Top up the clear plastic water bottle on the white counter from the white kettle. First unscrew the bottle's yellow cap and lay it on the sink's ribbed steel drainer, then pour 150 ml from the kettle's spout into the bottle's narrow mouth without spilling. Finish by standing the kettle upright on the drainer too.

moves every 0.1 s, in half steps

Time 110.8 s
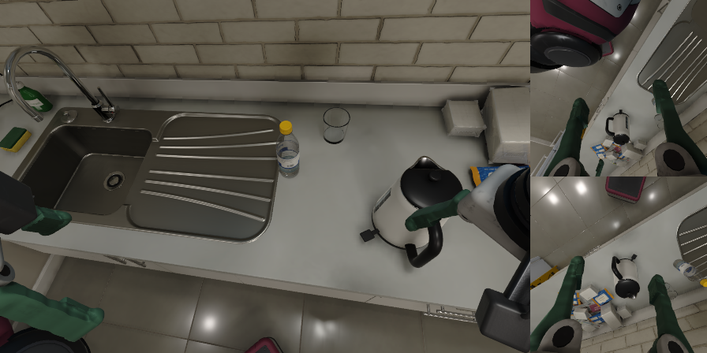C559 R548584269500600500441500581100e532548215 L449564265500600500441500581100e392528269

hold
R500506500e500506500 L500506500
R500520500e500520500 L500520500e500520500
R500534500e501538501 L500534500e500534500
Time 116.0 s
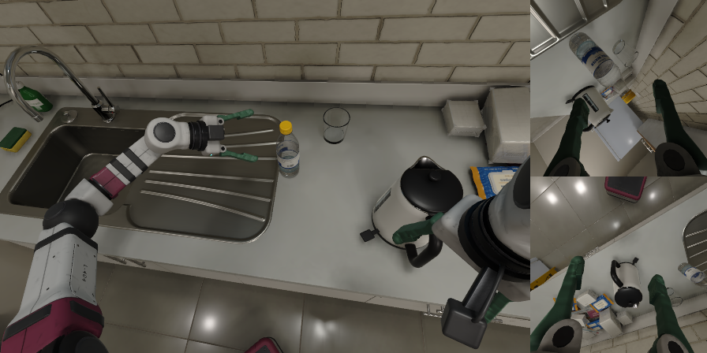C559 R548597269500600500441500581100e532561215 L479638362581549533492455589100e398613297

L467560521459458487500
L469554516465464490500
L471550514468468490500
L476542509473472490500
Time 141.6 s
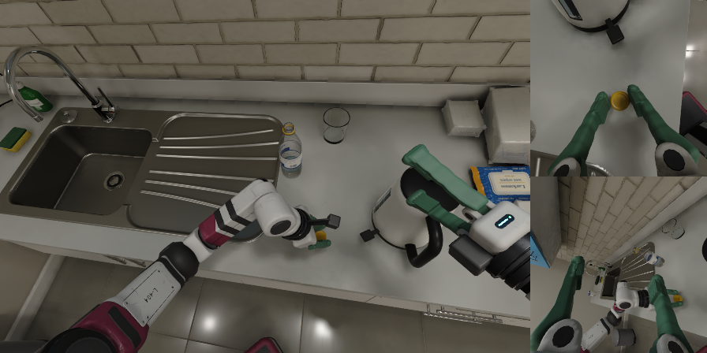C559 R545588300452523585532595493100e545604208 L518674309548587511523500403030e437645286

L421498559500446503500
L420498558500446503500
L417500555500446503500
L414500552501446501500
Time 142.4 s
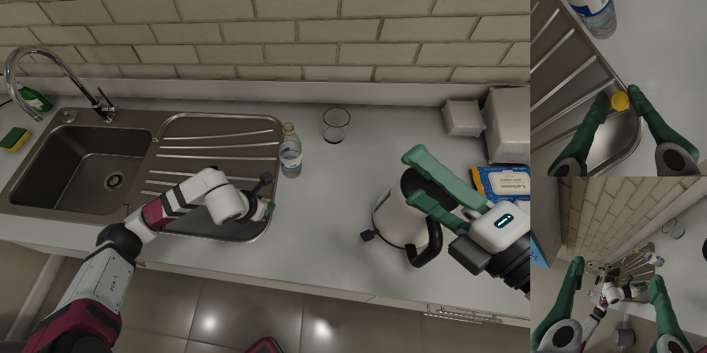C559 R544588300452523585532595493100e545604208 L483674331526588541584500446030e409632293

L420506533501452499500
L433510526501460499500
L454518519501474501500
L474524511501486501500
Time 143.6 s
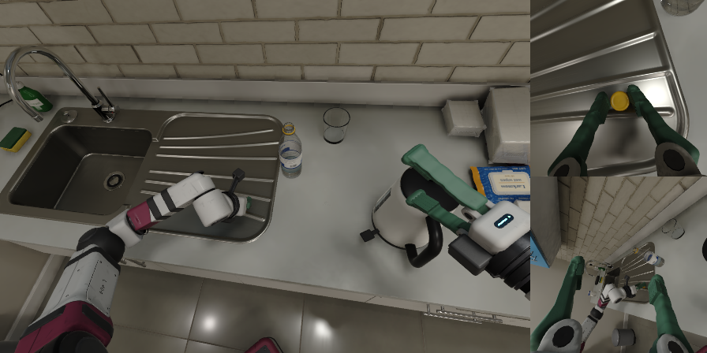C559 R544588300452523585532595493100e545604208 L464683338510587549598500481030e403631290

hold
hold
hold
hold
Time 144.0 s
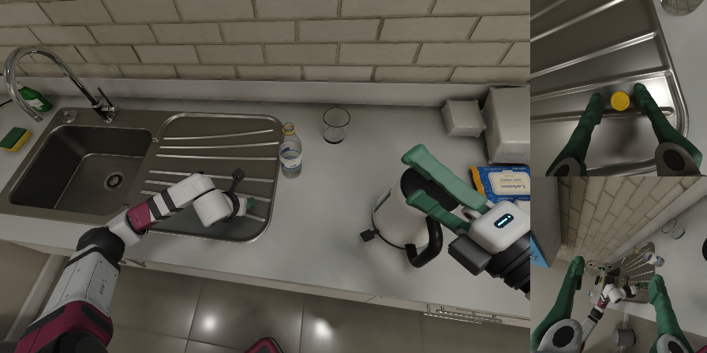C559 R544588300452523585532595493100e545604208 L464683338510587549598500481048e403631290

hold
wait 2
L500490500
L500482500
L507472502503504497500
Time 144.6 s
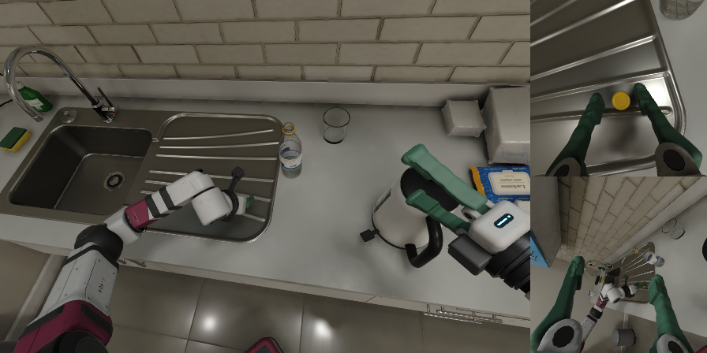C559 R544588300452523585532595493100e545604208 L464680339510587549598500480048e402630291

L514466503506508494503
L525468506510516490503
L538472508514524483503
L552480508520532478500
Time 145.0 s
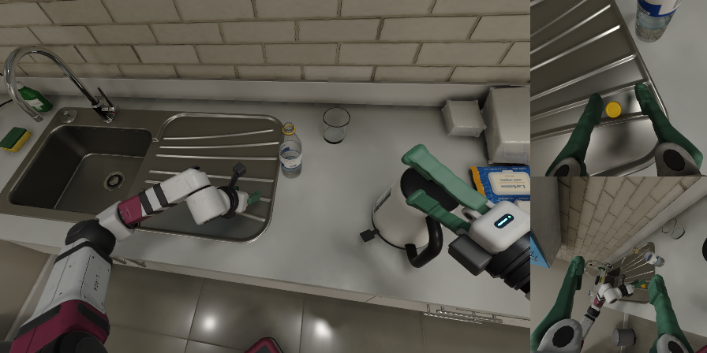C559 R544588300452523585532595493100e545604208 L471673340526580554594493466051e400626293

L562490507523536475500
L568496498524538474500
L571496490527540474500
L577494476527540474500
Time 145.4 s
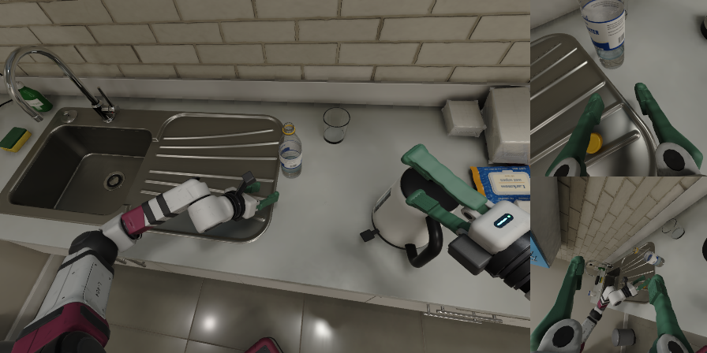C559 R544588300452523585532595493100e545604208 L486672339556561556577486438051e399631288

L581496463526538475500
L586494448527536476500
L590492435526536478500
L592488425522534482500
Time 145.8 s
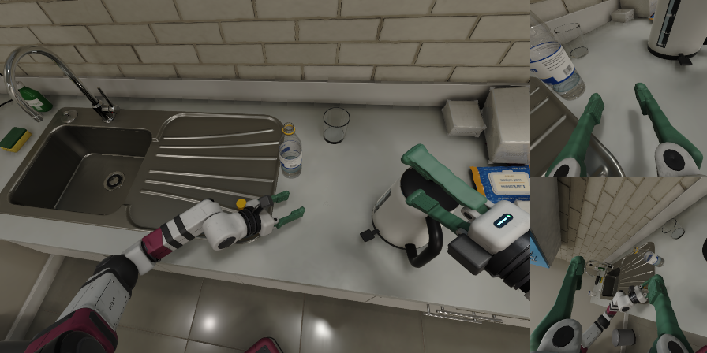C559 R544588300452523585532595493100e545604208 L503671329577542549558488419051e406645279

L593484421519534485500
L595480420514536489500
L596476421512536489500
L597474425510540490500
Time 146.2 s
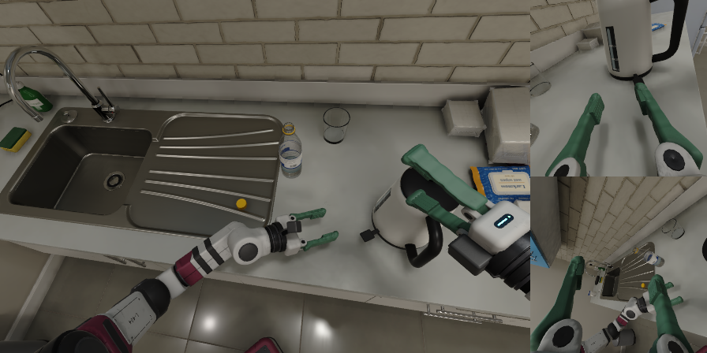C559 R544588300452523585532595493100e545604208 L527666310592528528531494405051e421656268

L599476430506546492500
L602478435503550492500
R500500500 L600482442502550493500
L590488452500546494500
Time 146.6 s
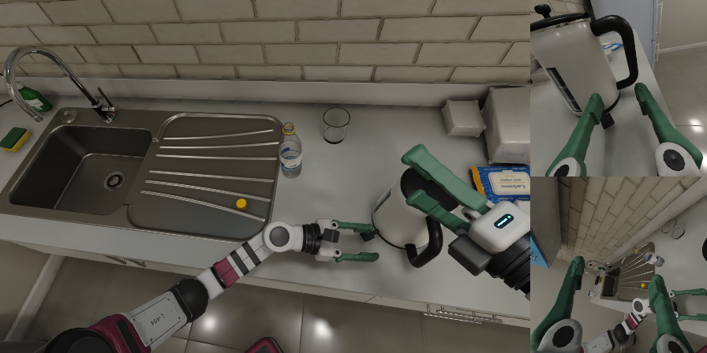C559 R544588300452523585532595493100e545604208 L549662297597522493494495400051e443657268

L574492462499540496500
L551494473500528497500
L531496484501518499500
L513500493
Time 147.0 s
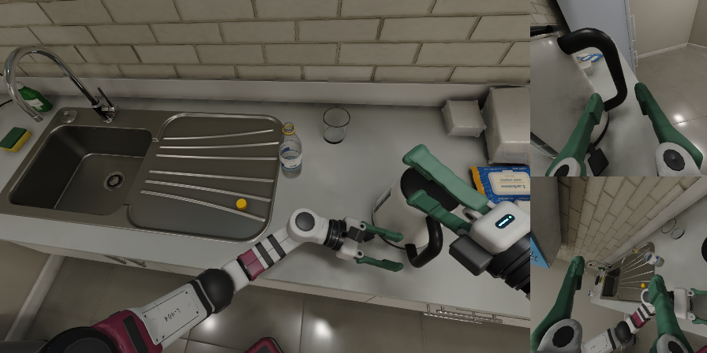C559 R545588300452523585532595493100e545604208 L560661292595520474475495403051e458651272

L501500499500502500500
hold
hold
L506502497
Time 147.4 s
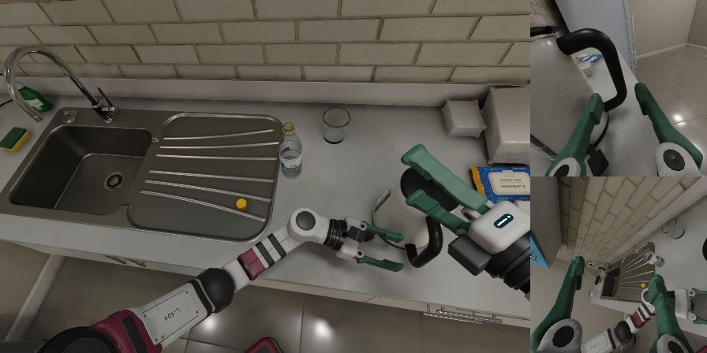C559 R544588300452523585532595493100e545604208 L560661292594520474474495403051e459650272

L513504496500500500497
L521506493
L530508491500500500495
L536510491
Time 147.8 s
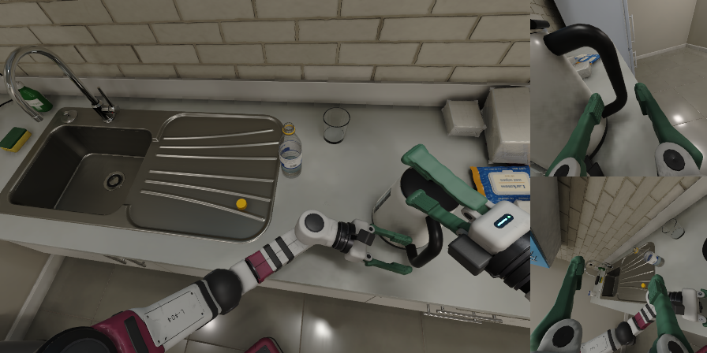C559 R544588300452523585532595493100e545604208 L564662290594520474474495404051e463649271

L540510489
L537510489
L531508489
L523506495
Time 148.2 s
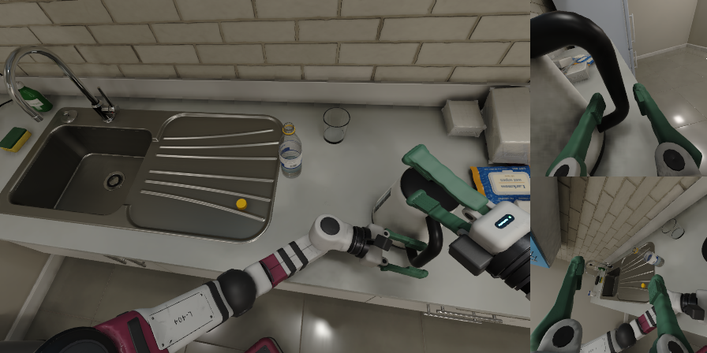C559 R545588300452523585532595493100e545604208 L573664288594520473474495404046e471645270

L516504496
hold
hold
L499500501500500500460
L500500500500500500460
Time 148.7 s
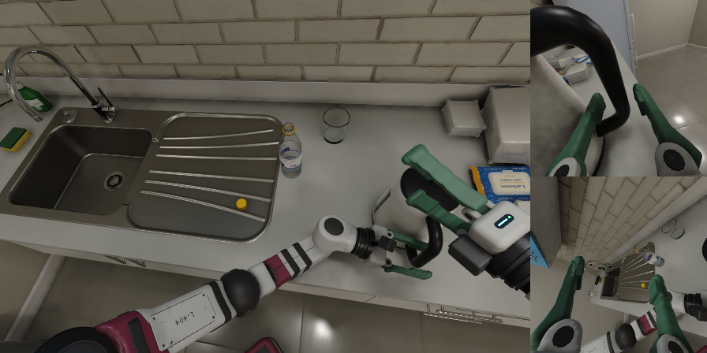C559 R544588300452523585532595493100e545604208 L574665287594520474474495404046e473644270

L500500500500500500460
hold
hold
L499500499500500500460
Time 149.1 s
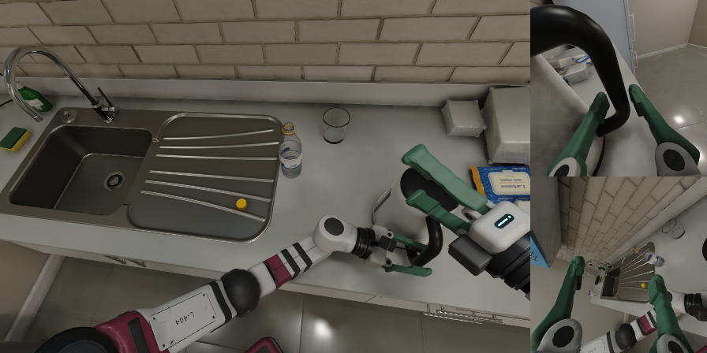C559 R544588300452523585532595493100e545604208 L574665288594520474474495404033e473644270

hold
hold
hold
hold
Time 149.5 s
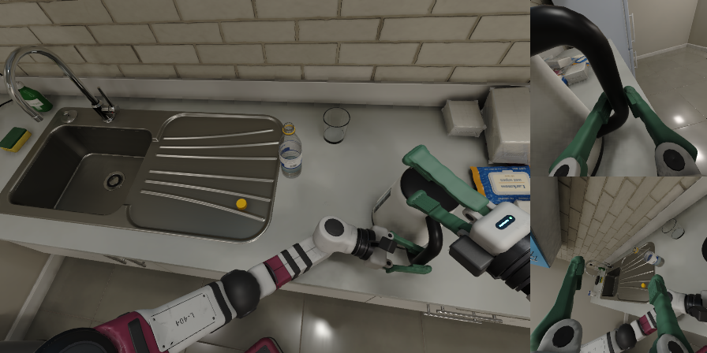C559 R545588300452523585532595493100e545604208 L574665287594520473474495404018e473644270

hold
hold
hold
hold
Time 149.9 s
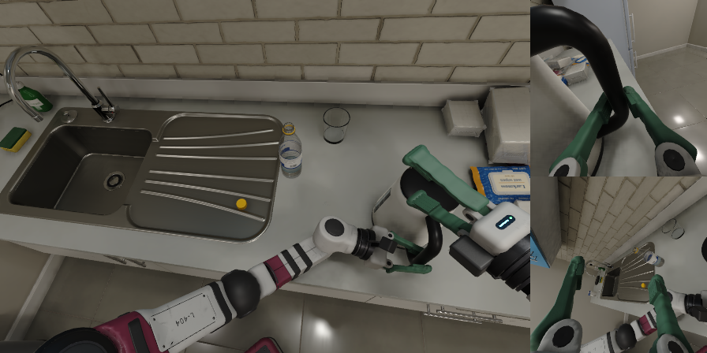C559 R545588300452523585532595493100e545604208 L575665287594520473474495404016e473644270

L499498504503500500500
L499496504507500499500
L499494504511502497500
L499492501517504495500
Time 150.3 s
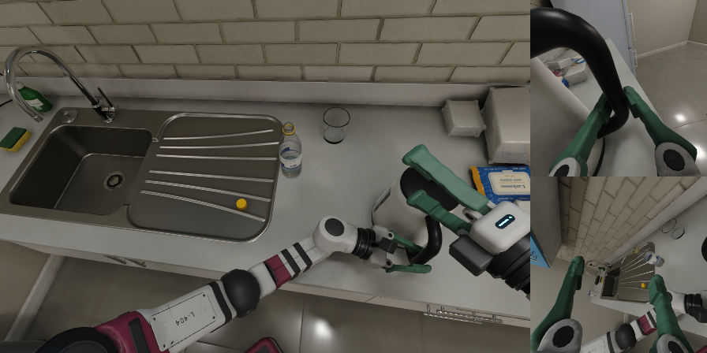C559 R545588300452523585532595493100e545604208 L574665287594520473473497404016e473644270

L499488501523504492500
L499484501528504492500
L499480501530504491500
L499476499528506492500
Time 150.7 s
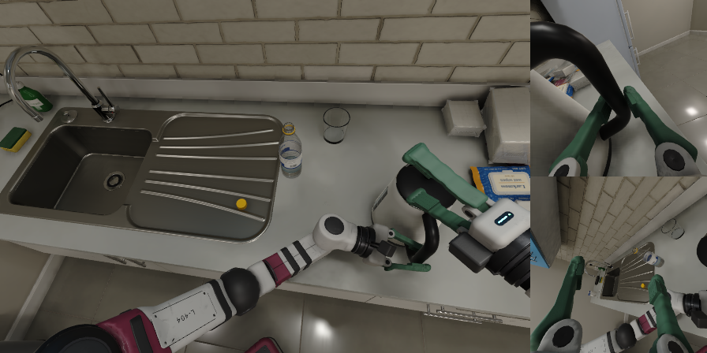C559 R545589301452523584532595493100e545604208 L574664288594520473471512405018e472644270

L499468496526504492500
R494496494 L499460496521502493500
L496452496518502496500
L497450497517502497500
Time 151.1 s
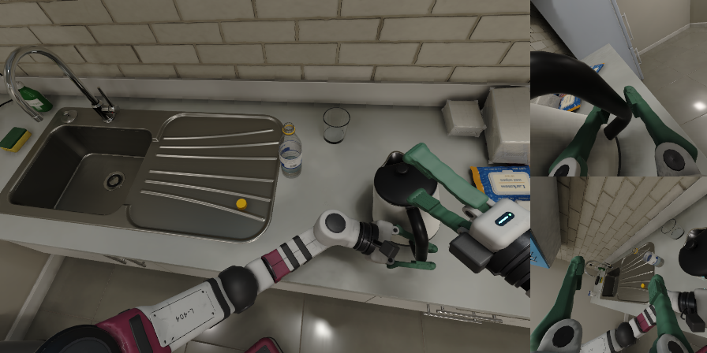C559 R545589301452523585531595493100e545604208 L575656288594520473469520407016e471644271

L496460499516500496500
L494492497507500499500
hold
L500496497
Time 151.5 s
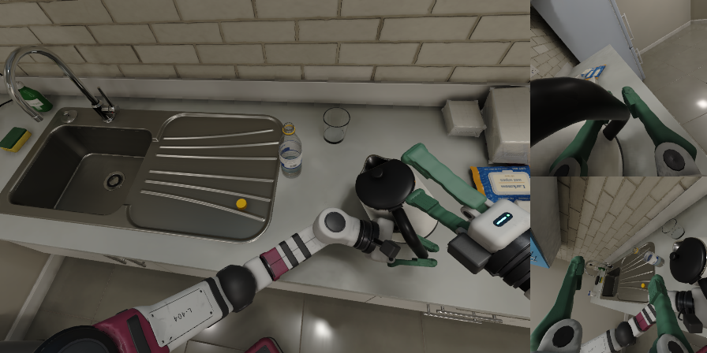C559 R544589300452523585532595493100e545604208 L574654288594520474469523408013e471644272

hold
hold
L497496497
L497498497
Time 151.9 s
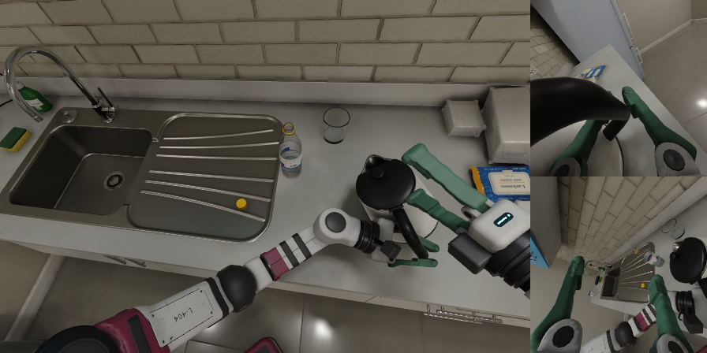C559 R545589300452523585532595493100e545604208 L574655288594520474469523408013e471644272

L497500497
R499498496
L500502497501502501500
L501504496499502504500
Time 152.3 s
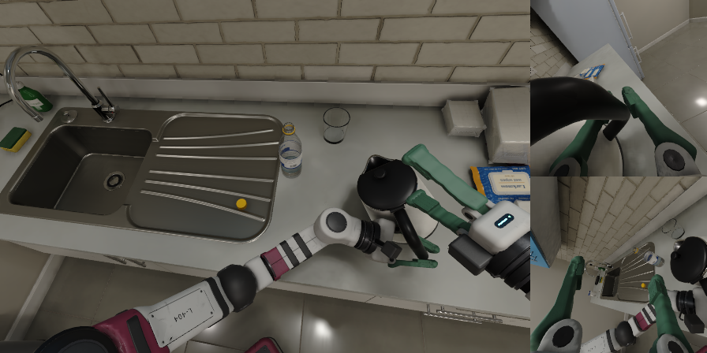C559 R544588300452523585532595493100e545604208 L574655287594521473468523408013e471644272

L502508493498502507500
L502514490497504508500
R499498499 L500518489496504513500
L500520489495504515500
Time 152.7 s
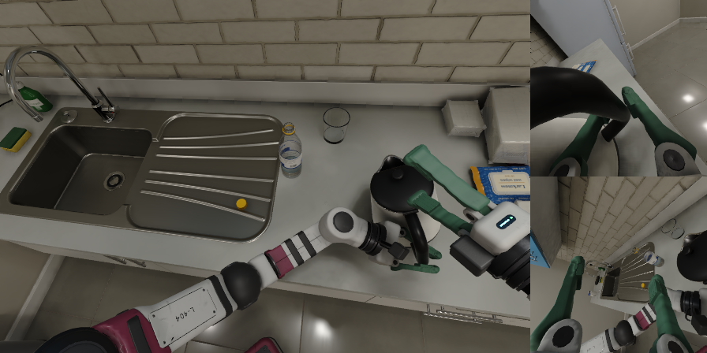C559 R545588300452523585532595493100e545604208 L576658285591528469463517409012e474642273

L499520490495504515500
L496520493496504513500
L493518496497502511500
L493514496498502510500
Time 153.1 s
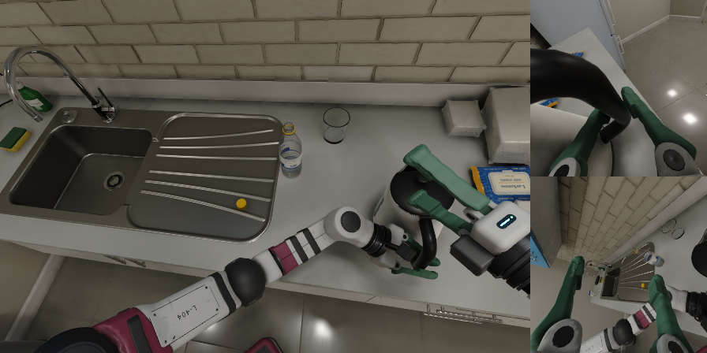C559 R545588300452523585532595493100e545604208 L576663282585538463457507410011e476639274

L494510494500502508500
L496508496500500506500
L497504497501500501500
L497500500503500500500
